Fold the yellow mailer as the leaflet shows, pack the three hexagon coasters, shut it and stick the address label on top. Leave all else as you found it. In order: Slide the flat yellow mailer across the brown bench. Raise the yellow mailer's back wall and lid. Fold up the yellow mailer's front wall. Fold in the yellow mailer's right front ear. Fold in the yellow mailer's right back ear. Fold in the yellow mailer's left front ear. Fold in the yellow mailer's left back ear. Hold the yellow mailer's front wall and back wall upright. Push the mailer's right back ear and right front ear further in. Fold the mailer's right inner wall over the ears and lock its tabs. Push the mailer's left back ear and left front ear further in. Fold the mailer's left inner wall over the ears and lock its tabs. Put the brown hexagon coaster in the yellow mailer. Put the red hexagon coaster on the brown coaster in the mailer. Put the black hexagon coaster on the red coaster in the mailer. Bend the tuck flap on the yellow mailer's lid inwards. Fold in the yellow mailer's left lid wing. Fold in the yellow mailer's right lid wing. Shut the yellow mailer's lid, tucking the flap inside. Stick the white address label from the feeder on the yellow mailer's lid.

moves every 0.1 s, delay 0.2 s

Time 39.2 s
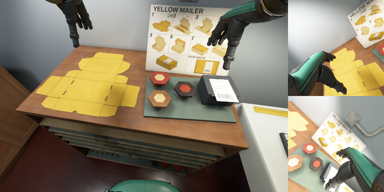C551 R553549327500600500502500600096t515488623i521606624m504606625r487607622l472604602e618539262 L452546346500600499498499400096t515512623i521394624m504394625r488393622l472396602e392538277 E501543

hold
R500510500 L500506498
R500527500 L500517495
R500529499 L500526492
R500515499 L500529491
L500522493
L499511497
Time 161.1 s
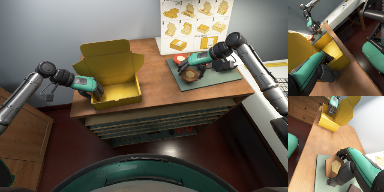C557 R558617354500600500404500527082t515499624i521596626m504596625r488596622l472598606e598576269 L441630325504600500401504487003t516461623i522443625m503443623r487443620l473439609e394581245 E500554

Rt500519501i500492501m500496500
Rt501538497i499482501m500492500r500496500
Rt502551491i499474500m500487499r500494500
Rm500486499r500493501
R500496500i500472499m501484499r501492501l500499501
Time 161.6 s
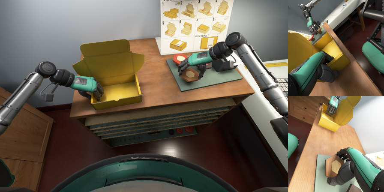C557 R558617354500600500404500527077t516502625i521594626m504594625r487594621l472592608e598576269 L441630325504600500401504487003t516461623i522443625m503443623r487443620l473439609e394581245 E500554

R500488500t501548490 Lt503465480i498524488m502511494r501502500l500501500
R494477496500499500500r501493500
R485466489500497500500
R473466481500494500500
R463474476500492500500 L499501501501500500500
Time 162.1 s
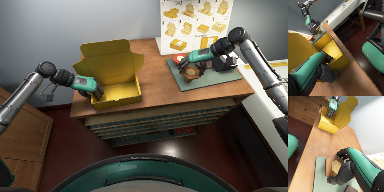C557 R557610353500600500403500526076t517503625i521594626m504594625r487594622l472589609e598575270 L441630324504600500401504487003t515461623i520443625m505443624r488443621l473440609e394581245 E500554

R454485476500491500500
R448494480499492500500
R445499485499492501500 L500501500
R444501488500492501500
R444502489500493500500t500548490r501492500
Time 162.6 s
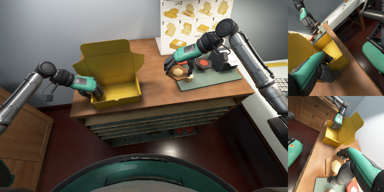C557 R535601342501600500401501513076t517503625i521594626m504594625r487594621l472589609e597576270 L441630325504600500401504487003t515461623i519443625m505443623r488443621l473440609e394581245 E500554

R444502489500494500500
R445503490500495501500
R445503491500495501500
R445505491500496500500
R444505492501497500500
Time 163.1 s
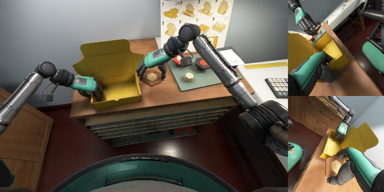C557 R507603336500600500400500501076t516503625i521594626m504594625r488594621l472589609e583580277 L441630325504600500401504487003t515461623i519443625m505443623r488443621l473440609e394581245 E500554

R444506493501497501500
R445508495
R452518496500498501500
R465534497
R480542498 Lt505466480i500524488r500503499l500501500
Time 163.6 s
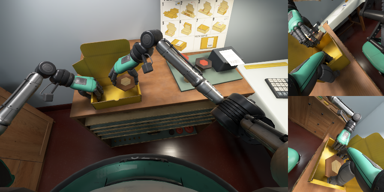C557 R478607333500600500400500496076t516503625i521594626m504594625r488594621l472589609e564581283 L441630325504600500401504487003t515461623i519443625m505443623r488443621l473440609e394581245 E500554

R491540499
R498531500t499548490
R500520500501500500500
R501512500
R500506500
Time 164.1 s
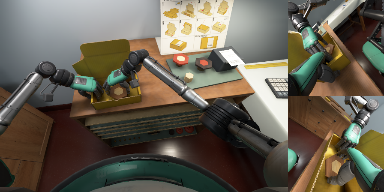C557 R470624332500600499400500495077t515503625i521594626m504594625r488594621l472589609e556584281 L441630325504600500401504487003t516461623i521443625m506443623r488443621l473441609e394581245 E500554

R501504500
hold
Rt502548490i499473499r500491501
hold
hold
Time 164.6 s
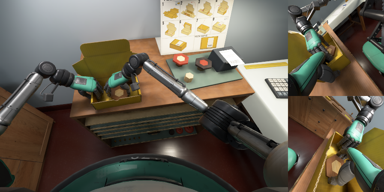C557 R470627332500600500400500495077t514503625i521594626m504595625r488595621l472589609e556584280 L441630325504600500401504487003t516461623i521443625m506443623r488443621l473441609e394581245 E500554

Rt501525499i500486501m500492500r500496500l500501500
R500500500t499500500i501500500m500500501r501500500l500501500
Rt500499500i500501500m500501500r500501500
Rt500499500i500502500m500502500r500502500l500501500
Rt500499500i500502500m500503500r500503500l500503499
Ri500503500m500503500r500503500
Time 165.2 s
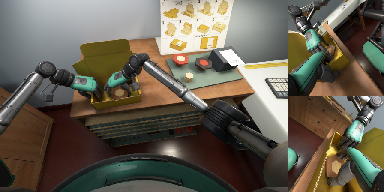C557 R471627332500600500400500495080t514500624i521595626m504595626r488595621l472590609e556584280 L441630325504600500401504487003t516461623i521443625m506443623r488443621l473441609e394581245 E500554

Rt500491499i500506500m500510500r500508500l500510496
Rt501490499i500507499m500513500l500509496
Ri500505499m500512499r500505500l500508496
Ri500501500m500508499l500505497
Rm500501499
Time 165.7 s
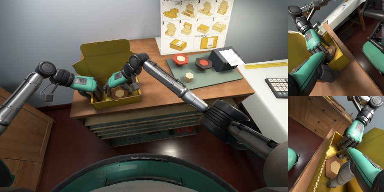C557 R471627332500600500400500495096t514492624i521603625m504604626r488604622l472598606e556584280 L441630325504600500401504487003t516461623i521443625m506443623r488443621l473441609e394581245 E500554

Rm500496500
R500499500m500494501
R500498500
R500496500l499504498
R500495500m500499500
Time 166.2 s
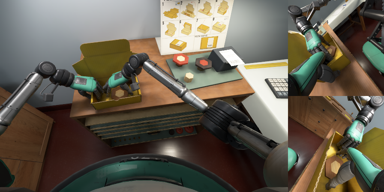C557 R471627332500600500400500495096t515489623i521604625m504607625r488605622l473600605e556584280 L441630325504600500401504487003t516461623i521443625m506443623r488443621l473441609e394581245 E500554

R500487500 Lt505466480m499512494r500504499l500501500
R500475500
R504463501
R511456500 Li498523489m500510495r501504498l500501500
R524459501499501500500
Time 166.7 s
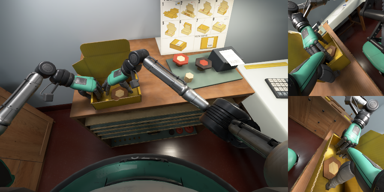C557 R471621332500600500400500495096t515489623i521604625m504605625r488605622l472604603e556583281 L441630325504600500401504487003t516461623i521443625m504443623r488444621l473442609e394581245 E500554

R539471502
R549484503499502500500
R553491504500503500500
R553495507500503500500
R552496511500503500500
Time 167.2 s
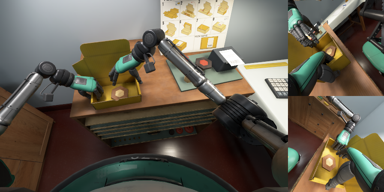C557 R488604333500600500400500497096t515489623i521604625m504605625r488605622l472604603e571581281 L441630325504600500401504487003t516461623i522443625m503443623r488444621l473443609e394581245 E500554

R551498515501504499500
R550498519504505499500
R549498521506505499500
R547498523508505499500
R546498526510506499500
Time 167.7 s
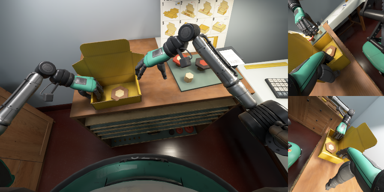C557 R512602339500600504400500504096t515489623i521604625m504605625r488605622l472604603e584580277 L441630325504600500401504487003t516461623i522443625m503443623r488444621l473443609e394581245 E500554

R544499529510506498500
R542500532508506498500
R540500535505506499500
R535501539502506499500
R529501544501506499500
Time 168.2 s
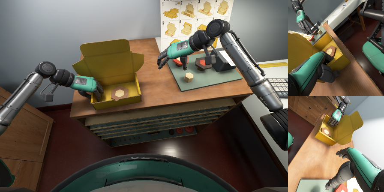C557 R537601355503598519401500515096t515489623i521604625m504605625r488605622l472604603e594576274 L441630325504600500401504487003t516461623i522443625m503443623r488444621l473443609e394581245 E500554

R520501545501505499500
R514501542501504499500
R510501537500504500500
R507502531500503500500
R503501521
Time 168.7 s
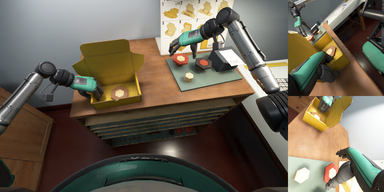C557 R549602375505598520403500523096t515489623i521604625m504605625r488605622l472604603e588569283 L441630325504600500401504487003t516461623i522443625m503444623r488444620l473443609e394581245 E500554

R500500510501501499500
hold
hold
hold
hold
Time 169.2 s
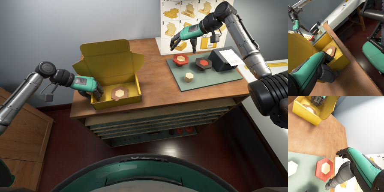C557 R551602384505598520403500526096t515489623i521604625m504605625r488605622l472604603e582564290 L441630325504600500401504487003t516461623i522443625m503443623r488444620l473443609e394581245 E500554

R501516498500501500500
R502531497
R502536497500501500500
R500528499
R500517500
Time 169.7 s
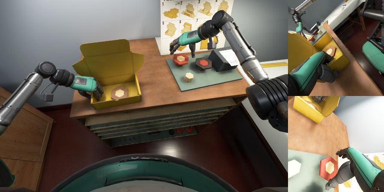C557 R551612384506598520404500527096t515489623i521604625m504605625r488605622l472604603e582568288 L441630325504600500401504487003t516461623i522443625m503444623r488444620l473443609e394581245 E500554

hold
R499500500
hold
Rt500502501i500495501m500497500r500497500l500498501
Rt500504501i500493501m500495500r500495500l500496502
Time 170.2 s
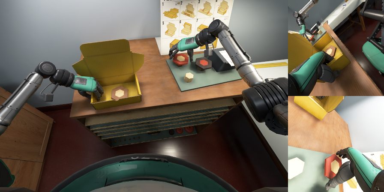C557 R551616384506598520404500528096t515489623i521604625m504605625r488605622l472604603e581569288 L441630325504600500401504487003t516461623i522443625m503444623r488444620l473443609e394581245 E500554

Rt500505501r500495500l500497501
Rt500506501i500496500m500495500r500495500l500499500
Ri500497500m500495500r500495500l500501500
Ri500497499m500495500r500495500l500498502
Ri500497500m500495500r500495500l500495503
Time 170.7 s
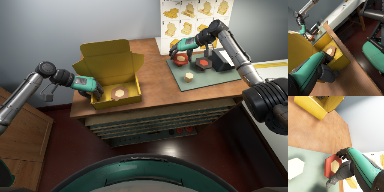C557 R551616384506598520404500527087t515495624i521595626m504598625r488598622l472601604e581569288 L441630325504600500401504487003t516461623i522443625m503444623r488444620l473443609e394581245 E500554

Ri500501500m500495500r500495500l500498501 Lt504466481i497523488l500501500
Rt500495499m500495500r500495500l500498501
Rm499500500r500495500l500496502
Rt501518502i499490501m500496500r500497500l500494503
Rt501539500i499480500m500492499
